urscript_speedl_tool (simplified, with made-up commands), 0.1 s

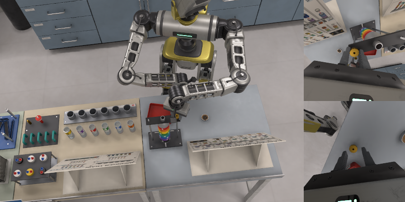R 42 1584 868, -1 100 0, 76 0 -65, 44. L 10 1342 647, 0 100 0, -91 0 42, 27. Base. Camera 1625, -7 88 48, 100 8 0

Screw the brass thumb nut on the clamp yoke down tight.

right: speedl(in_tool([0.000, 0.000, 0.000, 0.00, 0.00, 0.00]), a=5)
right: rq_move(153)
left: speedl(in_tool([0.002, 0.001, 0.013, 0.00, -0.01, 2.07]), a=5)
left: rq_move(254)
set_base([0.000, 0.000, 0.00])
